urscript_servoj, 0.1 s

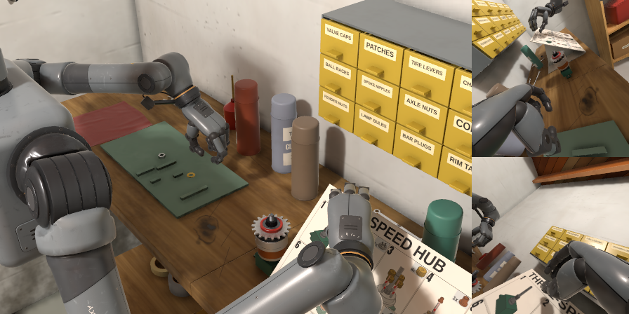R joints -10 22 41 120 109 -71 -56, 472 -359 1131, 62 55 -56, 40 39 83, 12, tips 17 32 124, 25 61 124, 6 61 124, -14 61 121. L joints 35 57 -42 124 74 -62 -12, 489 76 1019, 1 -1 -100, -31 95 -1, 15, tips 17 -24 108, 26 -68 109, 6 -44 75, -13 -40 66. Torso joints 754. Base. Camera -139 -918 1780, 48 68 -54, 80 -60 -5
servoj([-0.1812, 0.3815, 0.7108, 2.0979, 1.9038, -1.2431, -0.9838]) # right
rq_move(222) # right
set_thumb([0.017, 0.032, 0.124]) # right
set_index([0.025, 0.061, 0.124]) # right
set_middle([0.006, 0.061, 0.124]) # right
set_ring([-0.014, 0.061, 0.121]) # right
servoj([0.6054, 1.0031, -0.7360, 2.1624, 1.2877, -1.0809, -0.2062]) # left
rq_move(214) # left
set_thumb([0.017, -0.024, 0.108]) # left
set_index([0.026, -0.068, 0.109]) # left
set_middle([0.006, -0.044, 0.075]) # left
set_ring([-0.013, -0.040, 0.066]) # left
set_torso([0.754])
set_base([0.000, 0.000, 0.0000])

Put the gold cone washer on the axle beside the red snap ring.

servoj([-0.1810, 0.3816, 0.7104, 2.0976, 1.9030, -1.2426, -0.9835]) # right
set_thumb([0.017, 0.032, 0.123]) # right
set_index([0.025, 0.061, 0.125]) # right
set_middle([0.006, 0.061, 0.125]) # right
servoj([0.5450, 1.0840, -0.6800, 2.1054, 1.4297, -1.0637, -0.4217]) # left
rq_move(213) # left
set_thumb([0.017, -0.023, 0.108]) # left
set_index([0.026, -0.068, 0.108]) # left
set_middle([0.006, -0.044, 0.074]) # left
set_ring([-0.013, -0.041, 0.067]) # left
